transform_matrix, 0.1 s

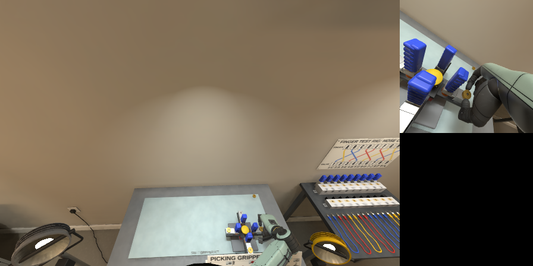R 482 -335 108, 0 0 -100, 100 -2 0, 14, tips 20 33 129, 26 79 131, 8 54 84, -14 50 75. Base. Camera 117 6 1071, 80 5 -60, 7 -100 0
matrix: 0.023 1.000 0.002 0.482 1.000 -0.023 -0.002 -0.335 -0.002 0.002 -1.000 0.108; gripper: 0.014; thumb: 0.020 0.033 0.129; index: 0.026 0.079 0.131; middle: 0.008 0.054 0.084; ring: -0.014 0.050 0.075
base: 0.000 0.000 0.000

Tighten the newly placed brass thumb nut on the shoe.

matrix: 0.024 1.000 0.001 0.482 1.000 -0.024 -0.002 -0.335 -0.002 0.001 -1.000 0.108; gripper: 0.008; thumb: 0.007 0.037 0.129; index: 0.038 0.073 0.131
